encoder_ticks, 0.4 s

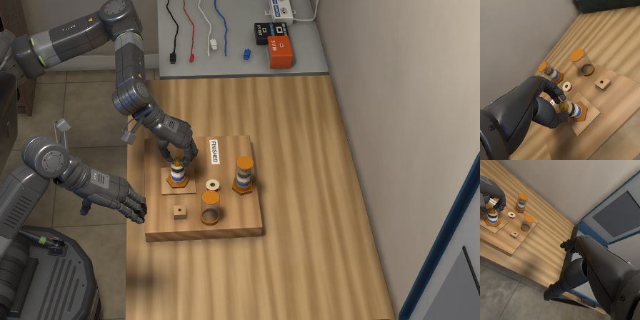R joints 136 59 -81 109 -85 93 -137, 460 -243 307, 0 0 -100, 99 17 0, 96, tips 15 -12 123, 21 106 124, 4 106 125, -13 107 122, -28 104 102. L joints 118 28 -93 105 68 -82 74, 548 53 140, 3 5 -100, -100 8 -3, 23, tips 15 -27 124, 24 -64 125, 6 -65 126, -10 -42 56, -22 -41 52. Torso joints 168. Camera 747 -1055 1467, -2 65 -76, 99 10 5
3591,2715,1128,3285,1085,3104,484,96,15,-12,123,21,106,124,4,106,125,-13,107,122,-28,104,102,3390,2364,985,3243,2823,1119,2886,23,15,-27,124,24,-64,125,6,-65,126,-10,-42,56,-22,-41,52,168

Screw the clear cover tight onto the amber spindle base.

3591,2715,1128,3285,1085,3104,484,96,15,-12,123,21,106,124,4,106,125,-13,107,122,-28,104,102,3397,2363,991,3237,2831,1114,2879,35,15,-20,124,24,-74,125,6,-74,125,-10,-40,62,-21,-39,56,168
